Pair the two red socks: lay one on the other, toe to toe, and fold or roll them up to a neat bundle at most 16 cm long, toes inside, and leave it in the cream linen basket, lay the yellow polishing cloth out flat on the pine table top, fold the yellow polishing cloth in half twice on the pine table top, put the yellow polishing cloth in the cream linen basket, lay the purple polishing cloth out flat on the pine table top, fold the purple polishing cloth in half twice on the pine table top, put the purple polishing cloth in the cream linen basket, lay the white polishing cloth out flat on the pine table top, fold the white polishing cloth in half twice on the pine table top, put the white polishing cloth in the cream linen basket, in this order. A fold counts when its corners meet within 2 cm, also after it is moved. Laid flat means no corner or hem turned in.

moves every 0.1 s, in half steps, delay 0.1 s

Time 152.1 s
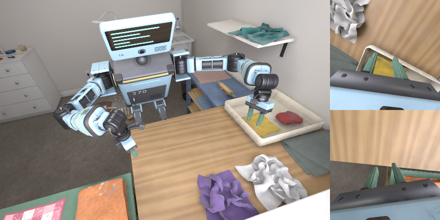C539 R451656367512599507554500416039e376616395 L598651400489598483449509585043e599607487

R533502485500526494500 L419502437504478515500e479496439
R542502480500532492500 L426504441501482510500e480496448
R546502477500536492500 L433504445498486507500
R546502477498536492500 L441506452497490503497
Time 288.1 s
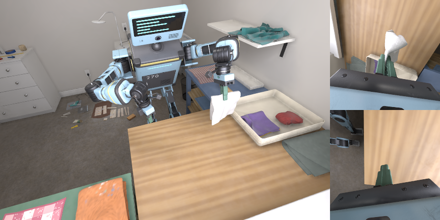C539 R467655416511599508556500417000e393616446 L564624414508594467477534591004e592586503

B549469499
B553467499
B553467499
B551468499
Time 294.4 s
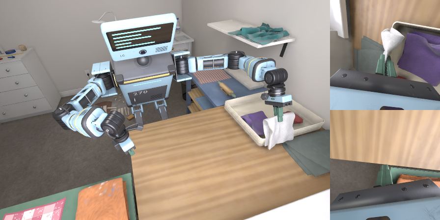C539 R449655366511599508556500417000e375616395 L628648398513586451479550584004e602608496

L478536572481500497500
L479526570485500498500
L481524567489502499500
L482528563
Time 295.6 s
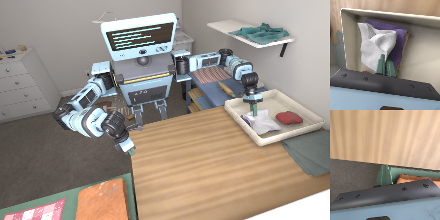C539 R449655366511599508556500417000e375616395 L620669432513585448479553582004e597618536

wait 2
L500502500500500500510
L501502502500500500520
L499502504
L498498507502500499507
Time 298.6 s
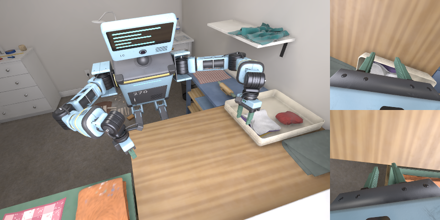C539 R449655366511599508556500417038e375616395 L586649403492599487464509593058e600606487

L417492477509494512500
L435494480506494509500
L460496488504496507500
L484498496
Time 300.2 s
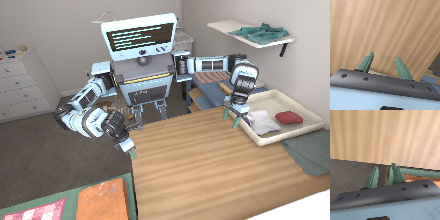C539 R449655366511599508556500417038e375616395 L569647398484598493459500591061e597604476

done
